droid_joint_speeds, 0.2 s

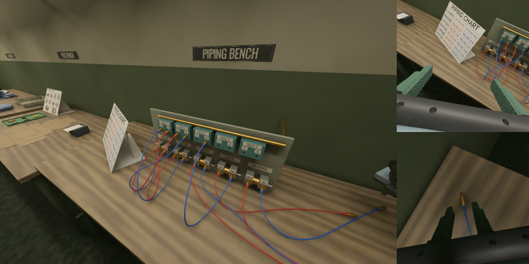R joints 123 74 -123 69 70 -64 81, 478 -731 947, 13 -48 -87, -97 -23 -1, 34. L joints 81 129 -45 124 121 -41 -5, 360 516 1251, 83 -9 -55, -11 -99 0, 110. Torso joints 462. Base. Camera 169 0 1405, 87 0 -49, 0 -100 0

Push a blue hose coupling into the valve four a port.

[-0.51, -0.27, 0.03, -0.65, 0.33, 0.46, -0.16, 0.69, 0.01, 0.00, -0.01, 0.00, 0.00, 0.00, -0.01, 0.00, 0.000, 0.000, 0.000, 0.00]
